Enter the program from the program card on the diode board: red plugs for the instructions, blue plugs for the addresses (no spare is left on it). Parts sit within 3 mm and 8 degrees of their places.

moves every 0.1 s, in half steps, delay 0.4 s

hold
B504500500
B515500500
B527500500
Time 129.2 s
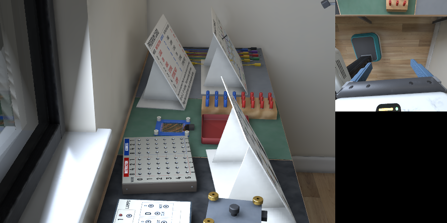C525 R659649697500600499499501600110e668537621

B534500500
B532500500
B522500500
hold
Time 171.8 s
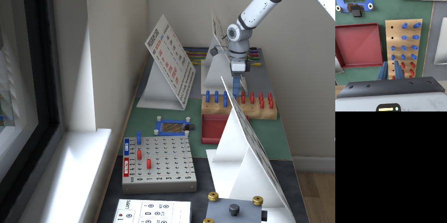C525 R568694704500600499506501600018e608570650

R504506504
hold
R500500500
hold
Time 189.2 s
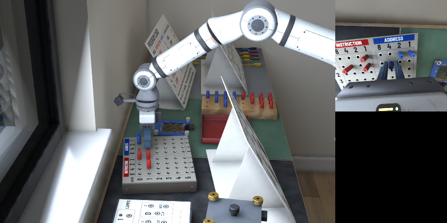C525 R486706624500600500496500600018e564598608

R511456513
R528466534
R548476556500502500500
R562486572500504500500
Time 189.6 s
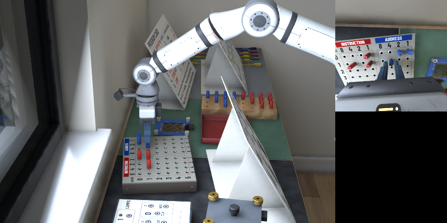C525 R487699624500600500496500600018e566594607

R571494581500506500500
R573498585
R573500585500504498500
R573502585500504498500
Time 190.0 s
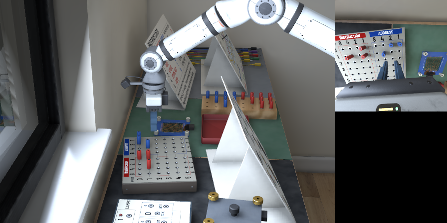C525 R493693631500600500497500600018e570587610

R573502585500504500500
R573500583500504500500
R573500583502506500500
R571502583502506498500
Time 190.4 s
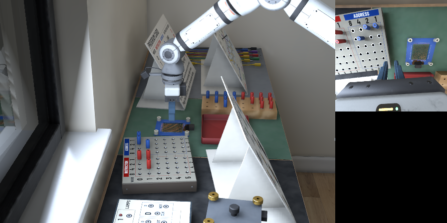C525 R508693648500600500500500600018e577580619

R571500585
R573502585500504500500
R573502585500504500500
R573502583500504500500
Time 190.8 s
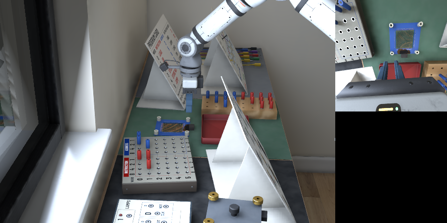C525 R525694667500600500504500600018e586575631

R573500583500504498500
R573502583500506498500
R567508578
R558516569502504500500
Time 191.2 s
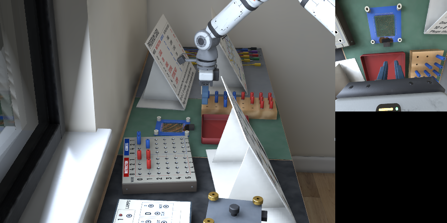C525 R539694684500600500507500600018e594574640

R544522551
R529524532
R512518516
hold
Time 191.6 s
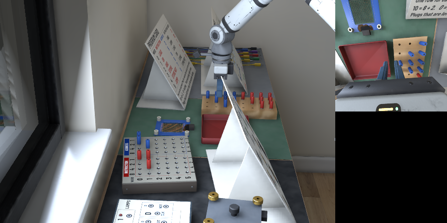C525 R553696700500600500510500600018e601575649

R502502502500502500500
hold
R500500500
R500504500
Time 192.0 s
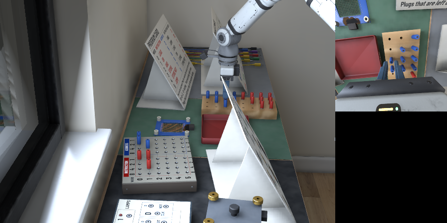C525 R557699704500600500510500599018e602577652

R500512500
R500522500
R500530500
R500528500
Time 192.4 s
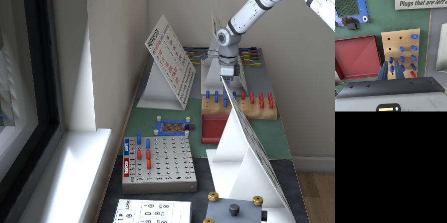C525 R557699705500600500511500599018e602578652

R500524500
R500514500
hold
hold
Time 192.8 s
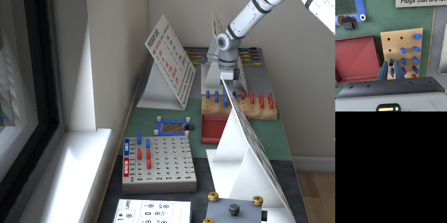C525 R557705705500600500511500599018e601581654

hold
R500500500500500500482
hold
hold
hold
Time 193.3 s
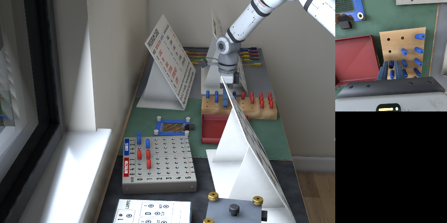C525 R557707705500600500511500599018e600582654

R500488500
R500466500
R500438500
R502416500
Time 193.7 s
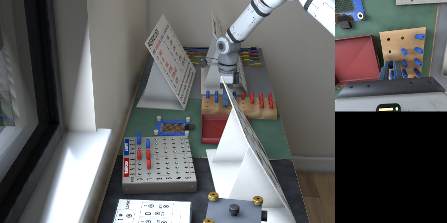C525 R557707705500600500511500599012e600582654

R489414489500498500500
R467428468
R444452445500496500500
R428474431500496500500
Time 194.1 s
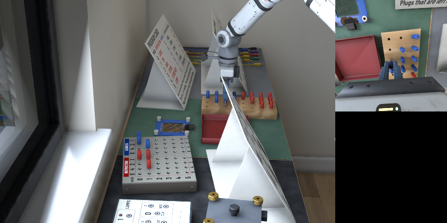C525 R557696705500600500511500599012e603576651

R422488424498494500500
R419496422498494500500
R419498422
R419498422500496500500
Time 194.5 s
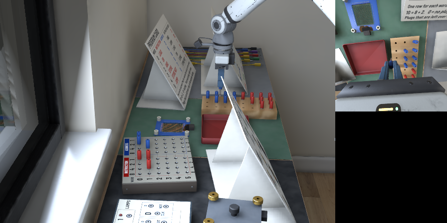C525 R547685695500600501509499600012e601570643

R420498424500494500500
R418500424
R420500424500496502500
R420500422500494502500
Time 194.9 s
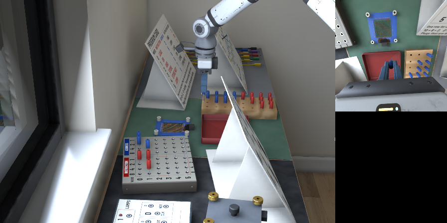C525 R531684680501600500505500600012e592571635

R420498422
R419500422498496500500
R418500424500494500500
R420502424
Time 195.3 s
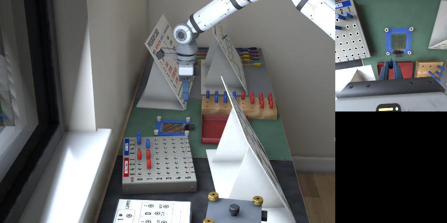C525 R514684664500600500502500600012e584575627

R426502427500496502500
R433508436498496502500
R449512452
R467518470500498500500
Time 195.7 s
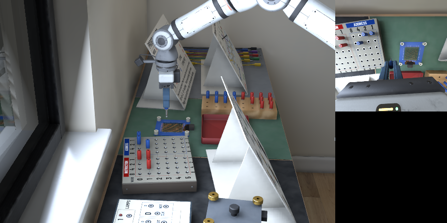C525 R497684649501600501498499600012e575583619

R484514484
hold
R498500500
hold
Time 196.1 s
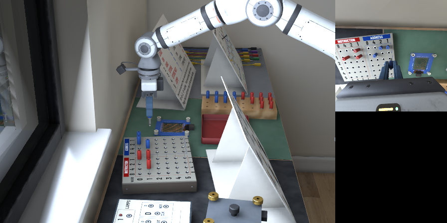C525 R486687638500600500496500600012e569592614

hold
R500524500
R500548498
R500554498
R500542500
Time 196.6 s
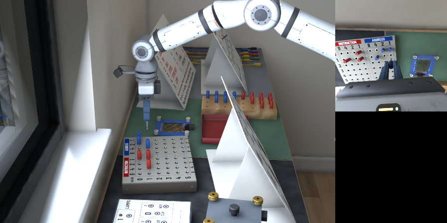C525 R486688638500600500496500600012e568593614

R502538500
R502542500
R500538500
R500530500
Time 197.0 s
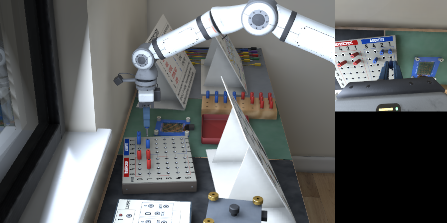C525 R486695638501600500496500600012e567597614

R500516500
hold
hold
R500502500500500500510
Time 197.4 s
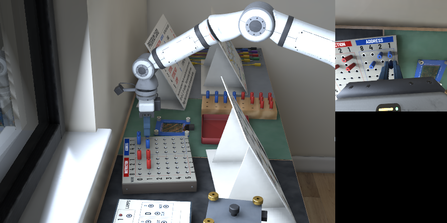C525 R486704638501600500496500600012e565602615

R500502500500500500506
hold
hold
R502490500
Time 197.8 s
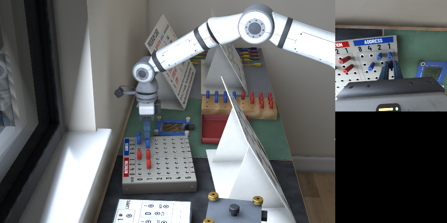C525 R486705638500600500496500600012e565602615

R500474500
R500458500
R500452500
R515458508
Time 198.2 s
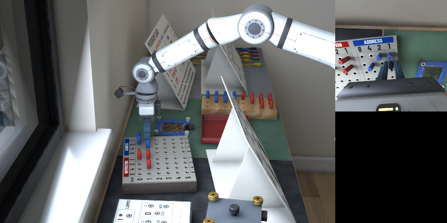C525 R486705638500600500496500600018e565603615

R540464523
R566474540500502500500
R584484554500504500500
R594496559500504500500
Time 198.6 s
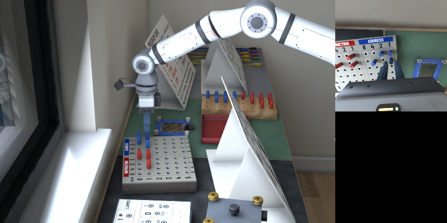C525 R486697638500600500496500600018e567596615

R598500560500504500500
R600500560500504500500
R598500560500504500500
R598500560500504498500
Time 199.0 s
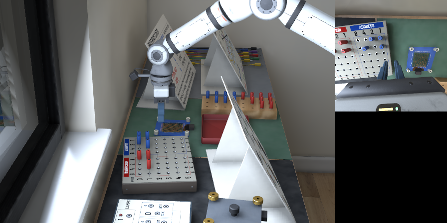C525 R500693646500600500498500600018e573586618

R598500560500504498500
R598500560500504498500
R598500560500504500500
R598500560500504500500
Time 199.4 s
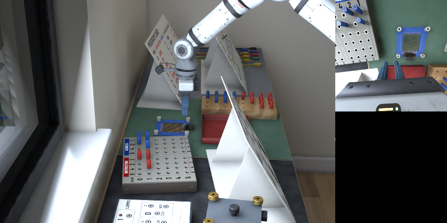C525 R522693659500600500501500600018e585573627

R598500560500504498500
R597500562500504498500
R598500560500504498500
R598500560502504500500
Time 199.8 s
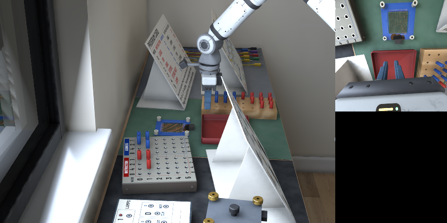C525 R542693671499600500504500600018e595567633

R598502560502504500500
R598502560500504500500
R598504560500506498500
R592508555
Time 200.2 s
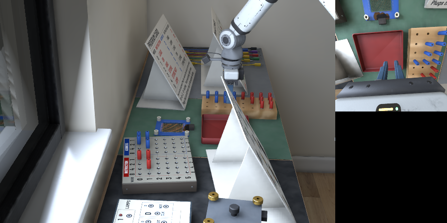C525 R560693682500600499506501600018e603564639

R579516549500504498500
R560522537
R537526525
R519518510
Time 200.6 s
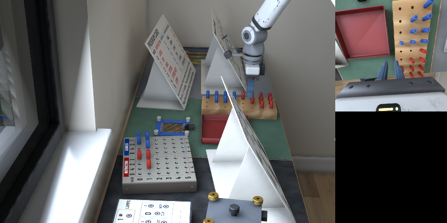C525 R582694695500600500510500600018e615562647

hold
R502502500
hold
hold
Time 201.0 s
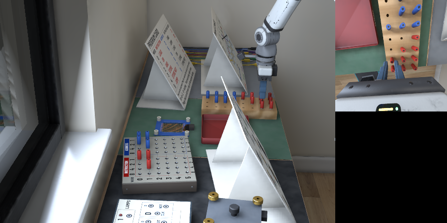C525 R591699701500600499511501599018e619565653

R498508502
R498518502
R498528502
R500530500
R500528500
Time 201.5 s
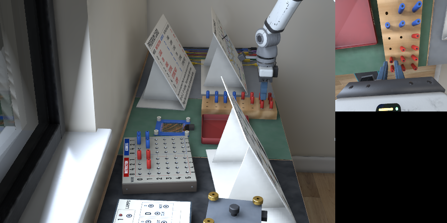C525 R591699701500600500511500599018e619566653

R500520500
R500510500
hold
hold
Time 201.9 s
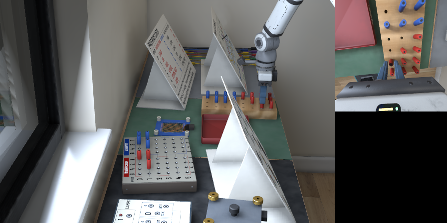C525 R591704701500600500511500599018e618568655

R500500500500500500482
hold
hold
hold
R500496500
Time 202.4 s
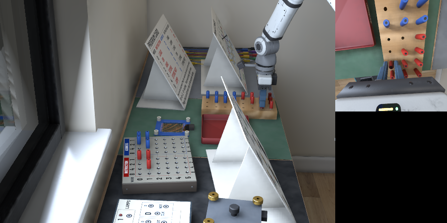C525 R591707701500600500511500599018e617570656

R500476500
R500452500
R500426500
R496414496
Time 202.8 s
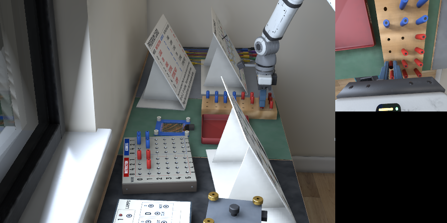C525 R591707701500600500511500599012e617570656

R472420479500502500500
R445438457500504500500
R418460442500504500500
R409476433500504500500
